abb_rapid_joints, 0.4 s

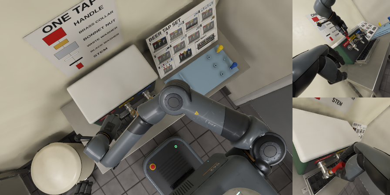R joints 100 4 -104 85 88 -93 164, 477 106 1057, 0 0 -100, 43 -90 0, 17, tips 16 28 123, 25 61 124, 6 61 124, -13 42 57. L joints -40 41 9 93 -49 58 69, 331 371 976, 37 -39 -84, -61 59 -54, 22, tips 17 -27 123, 25 -66 124, 6 -66 125, -14 -66 121. Torso joints 843. Base. Camera 316 44 2107, 15 -12 -98, -64 -76 0
T_ROB_R: MoveAbsJ [100.1,3.8,-104.1,85.2,88.3,-93.2,164.2], vmax, fine, tool0;
T_ROB_R: g_MoveTo 16.8;
T_ROB_R: Set_thumb [15.8,27.9,123.1];
T_ROB_R: Set_index [24.8,61.3,123.9];
T_ROB_R: Set_middle [5.6,60.9,124.2];
T_ROB_R: Set_ring [-13.5,41.9,57.0];
T_ROB_L: MoveAbsJ [-39.7,40.9,9.1,92.6,-48.6,58.1,68.7], vmax, fine, tool0;
T_ROB_L: g_MoveTo 22.0;
T_ROB_L: Set_thumb [16.5,-27.4,123.2];
T_ROB_L: Set_index [25.2,-66.0,124.5];
T_ROB_L: Set_middle [5.6,-65.8,124.9];
T_ROB_L: Set_ring [-14.3,-66.2,121.0];
Set_torso [842.6];
Set_base [0.0,0.0,0.0];

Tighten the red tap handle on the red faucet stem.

T_ROB_R: MoveAbsJ [100.1,3.7,-104.1,85.2,88.4,-93.2,164.2], vmax, fine, tool0;
T_ROB_R: g_MoveTo 24.2;
T_ROB_R: Set_thumb [15.2,24.6,123.2];
T_ROB_R: Set_index [25.0,65.8,124.0];
T_ROB_R: Set_middle [5.6,66.3,124.4];
T_ROB_R: Set_ring [-13.5,41.2,58.8];
T_ROB_L: g_MoveTo 22.2;
T_ROB_L: Set_thumb [16.8,-26.8,122.9];
T_ROB_L: Set_index [24.8,-66.0,124.4];
T_ROB_L: Set_middle [5.6,-65.6,124.7];
T_ROB_L: Set_ring [-14.0,-65.9,121.0];
